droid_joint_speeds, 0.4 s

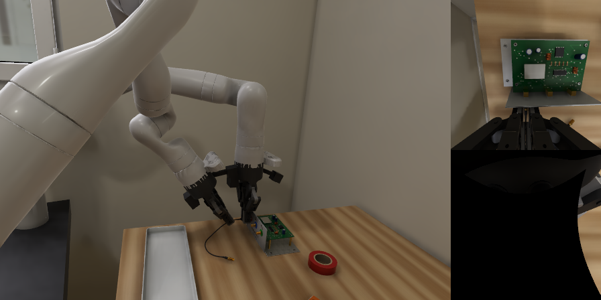R joints 17 42 -40 107 83 55 60, 551 -75 52, 57 -13 -81, -22 -98 0, 1. L joints 37 61 5 38 -7 80 -23, 605 -85 56, -1 -5 -100, -18 -98 5, 7. Camera 236 -654 425, 44 85 -28, 89 -45 5

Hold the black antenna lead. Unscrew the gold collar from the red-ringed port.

[0.00, 0.00, 0.00, 0.00, 0.00, 0.00, 0.00, 0.99, -0.71, -0.21, -0.61, 0.83, -0.64, -0.78, 0.76, 1.00]
